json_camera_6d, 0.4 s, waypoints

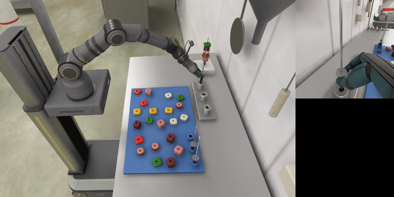R 281 -123 1066, 73 41 55, 12 71 -69, 2, tips 13 29 104, 13 50 105, 5 37 54. Base. Camera 794, -7 -70 -71
{"arm": {"position": [0.281, -0.123, 1.066], "rotation": [0.674, -0.571, -0.468, 0.119, 0.709, -0.695], "gripper": 0.002, "thumb": [0.013, 0.029, 0.104], "index": [0.013, 0.050, 0.105], "middle": [0.005, 0.037, 0.054]}, "base": [0.000, 0.000, 0.000]}

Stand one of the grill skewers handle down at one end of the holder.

{"arm": {"position": [0.283, -0.106, 1.084], "rotation": [0.675, -0.569, -0.469, 0.119, 0.712, -0.693], "gripper": 0.000, "thumb": [0.014, 0.035, 0.103], "index": [0.013, 0.044, 0.104], "middle": [0.005, 0.037, 0.054]}, "base": [0.000, 0.000, 0.000]}
